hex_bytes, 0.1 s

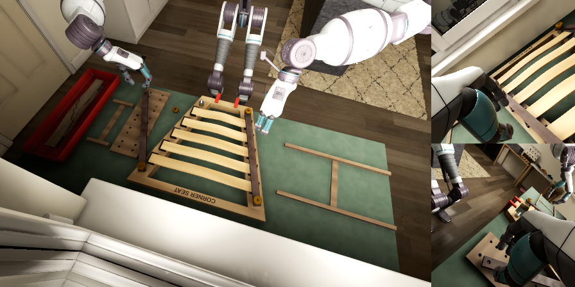R -312 677 668, 0 100 -6, 100 0 -6, 34, tips 22 31 153, 33 85 154, 9 85 154. L 199 635 440, 0 100 0, 36 0 93, 36, tips 21 -29 153, 34 -86 154, 9 -86 154. Base. Camera 789, 3 88 48, 100 -3 0

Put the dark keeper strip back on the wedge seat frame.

81282D87D7F47F776BB79800800800800800800800800800800800800800800800B2F800800800800800800800800800800800800
